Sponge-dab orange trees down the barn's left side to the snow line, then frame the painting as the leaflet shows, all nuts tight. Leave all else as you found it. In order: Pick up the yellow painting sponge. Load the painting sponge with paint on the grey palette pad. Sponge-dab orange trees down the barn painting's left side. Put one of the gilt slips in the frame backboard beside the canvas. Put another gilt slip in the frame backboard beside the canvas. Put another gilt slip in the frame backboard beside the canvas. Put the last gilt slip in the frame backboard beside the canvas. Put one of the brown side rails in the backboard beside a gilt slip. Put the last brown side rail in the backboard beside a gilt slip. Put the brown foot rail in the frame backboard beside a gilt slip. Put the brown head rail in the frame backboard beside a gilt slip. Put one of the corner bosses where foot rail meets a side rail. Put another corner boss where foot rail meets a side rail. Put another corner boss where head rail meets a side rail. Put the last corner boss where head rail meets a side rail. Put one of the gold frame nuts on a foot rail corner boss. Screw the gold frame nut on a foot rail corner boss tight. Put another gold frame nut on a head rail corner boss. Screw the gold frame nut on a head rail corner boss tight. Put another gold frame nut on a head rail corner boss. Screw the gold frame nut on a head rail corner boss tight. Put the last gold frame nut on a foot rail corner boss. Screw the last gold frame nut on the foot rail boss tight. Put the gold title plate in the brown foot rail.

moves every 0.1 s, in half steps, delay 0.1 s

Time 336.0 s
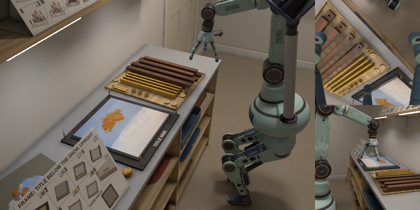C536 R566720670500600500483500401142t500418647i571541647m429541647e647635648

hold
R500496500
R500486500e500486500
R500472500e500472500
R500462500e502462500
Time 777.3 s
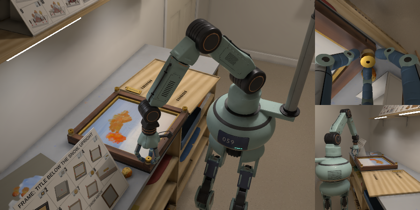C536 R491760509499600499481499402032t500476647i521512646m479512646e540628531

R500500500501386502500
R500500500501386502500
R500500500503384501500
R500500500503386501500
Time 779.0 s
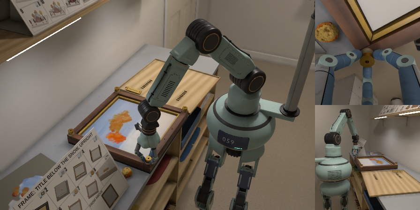C536 R491760509499600499600501508024t500479647i517510647m482510647e540628531

R500500500500520500500t500520490i479488486m521488486
R500500500500562500500t500516493i483491490m517490490
R501500502497594499500t500517492i481491489m519488488
R501500502497606499500t500514493i482493490m516487489
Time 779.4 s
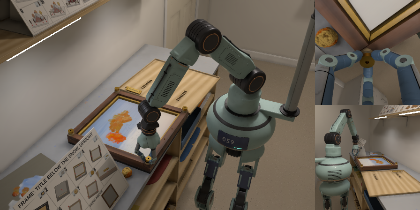C536 R491760509499600500599501487019t500482645i516507645m485511645e540628531

R500500500499604498500t500516492i479492488m518485487
R500500500499604498500t500518491i477491486m521483485
R500500500499606498500t500520490i475490484m523482483
R500500500499608498500t500517491i477492486m520483485
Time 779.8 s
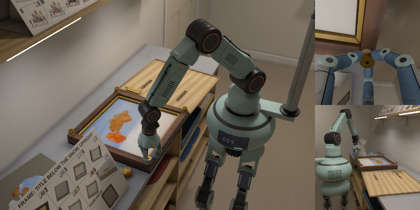C536 R491760509499600499560500420019t500483645i516507645m485511645e540628531

R500500500499606498500t500518490i475491485m522482483
R498498501497606499500
R498498501497594499500t500516492i478493487m519482486
R498500501499574498500i477492486m520482485
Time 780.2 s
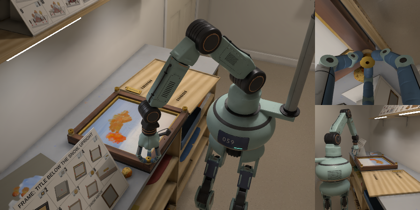C536 R492760509499600499483499401019t500483645i515507645m485511645e540628531

R498500501499556498500t500517491i475492485m521481484
R499498503498550501500
R499498503498550501500
R499498503499550498500
